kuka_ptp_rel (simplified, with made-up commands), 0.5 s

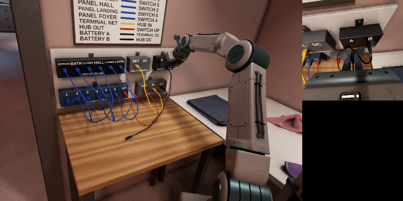R joints 98 37 34 68 -7 36 -17, 265 -714 255, 40 -58 -71, -83 -56 -1, 11. Torso joints 404. Base. Camera 303 333 555, 2 -89 -45, -99 -8 11

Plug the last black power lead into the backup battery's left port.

PTP_REL {A1 -0.48, A2 0.65, A3 -0.15, A4 -1.02, A5 -0.16, A6 0.54, A7 -0.03}
GRIP(0.0)
